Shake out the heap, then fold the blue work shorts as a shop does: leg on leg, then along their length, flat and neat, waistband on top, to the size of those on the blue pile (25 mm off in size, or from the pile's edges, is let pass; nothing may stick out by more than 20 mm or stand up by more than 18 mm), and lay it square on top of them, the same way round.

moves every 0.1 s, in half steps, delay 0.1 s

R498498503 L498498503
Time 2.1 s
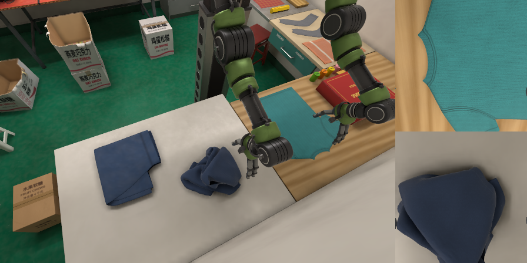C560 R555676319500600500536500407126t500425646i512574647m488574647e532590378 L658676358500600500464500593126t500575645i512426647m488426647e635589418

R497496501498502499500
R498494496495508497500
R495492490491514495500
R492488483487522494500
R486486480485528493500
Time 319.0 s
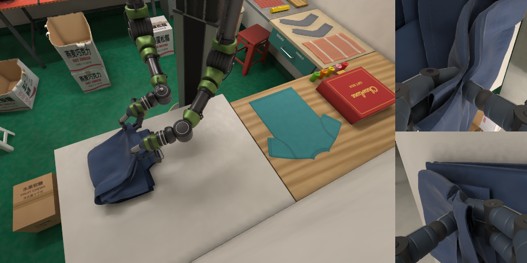C560 R429689357445573460567568531001t500493642i512511645m488511645e442630460 L447687325433573485433432470000t500506641i512490645m488491645e532631412

R522534514497500505500 L528540512499500506500
R520536512498500503500 L525540513497500505500
R520536512 L523540512
R520536512 L523540512
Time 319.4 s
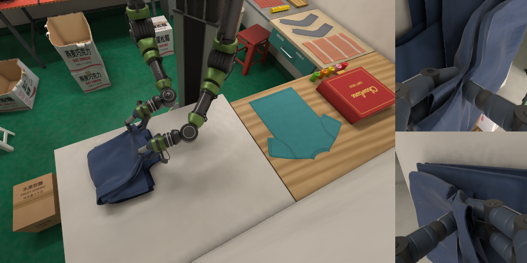C560 R433695359442570458565571529001t500493642i512511645m488511645e444630457 L451694327430570484436429471000t500506641i512491645m488491645e532631413

R519534511 L522538511
R514532511 L520536510
R514526508 L516528508
R510518506 L513522506
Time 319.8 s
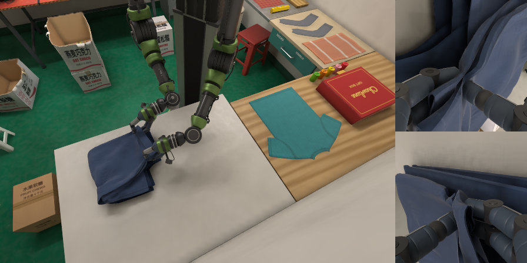C560 R436701360442570458564571529001t500493642i512511645m488511645e446629454 L454701328430570483436429471000t500506641i512491645m488491645e532631412

R506510506
hold
hold
hold
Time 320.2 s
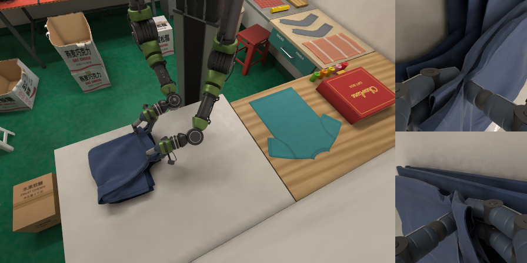C560 R437703361442570458564571529001t500493642i512511645m488511645e447629453 L456703329430570483436429471000t500506641i512491645m488491645e532631412

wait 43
R499494502 L497492501
R497488501t500518490i500484493m500483492 L496486500t500484491i500516493m500515493
R497486501t500504498i500495498m500494498 L496484500t500497499i500504498m500504498
R497488501t500492503i500504501m500504501 L497488501t500509503i500495501m500494501
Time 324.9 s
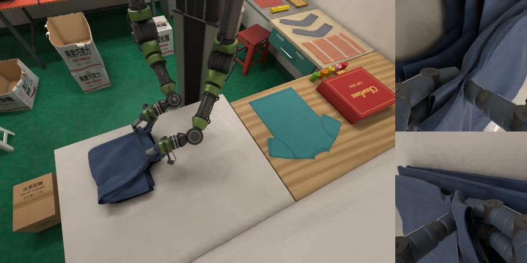C560 R437702361442570458565571529001t500493642i512511645m488511645e446629454 L455702328430570483436429471000t500507641i512490645m488491645e532631412

Rt500484503i500511501m500511501 L497492501t500516504i500488502m500487502
R497494501t500487503i500508502m500508501 L497494501t500514504i500491502m500490502
R498494499t500486501i500512501m500512500 L497494501t500514502i500488501m500487501
R498494499t500495500i500505500m500504500 L497494501t500505501i500495500m500495500
